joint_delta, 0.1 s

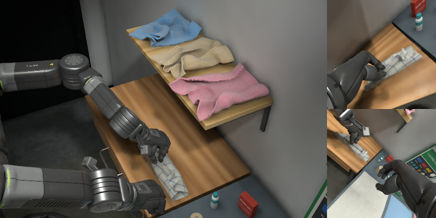R joints 18 146 -29 126 -23 19 152, 384 -395 968, 0 0 -100, 98 18 0, 20, tips 15 29 124, 24 64 125, 6 65 125, -10 40 66, -21 39 60. L joints 96 -10 -90 73 54 -85 84, 526 -167 838, -6 0 -100, -100 0 6, 0, tips 15 -39 125, 23 -48 125, 8 -48 126, -10 -42 56, -22 -42 51. Torso joints 190. Base. Camera 207 -861 1771, 32 66 -68, 89 -45 -1

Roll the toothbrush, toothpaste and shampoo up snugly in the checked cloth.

Rt500501500i500500500m500500500r500499499l500500500 L504507473560439490562500t501482494i498507497m498508495r500500500l500500500 B500500500
